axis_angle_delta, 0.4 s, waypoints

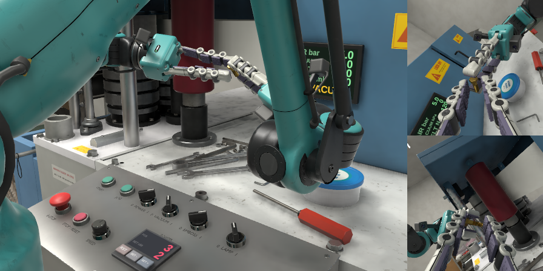R 619 -1 233, 33 91 26, 68 -4 -73, 29. L 612 39 238, 34 -93 -11, -72 -18 -67, 21. Camera -18 -488 354, 70 65 -29, 68 -74 -1

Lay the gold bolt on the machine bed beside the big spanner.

right position: 0.0 0.0 0.0; gripper: 2.1
left position: 0.0 0.0 0.0; rotation: -0.72 -0.55 0.42 0.1; gripper: 0.9
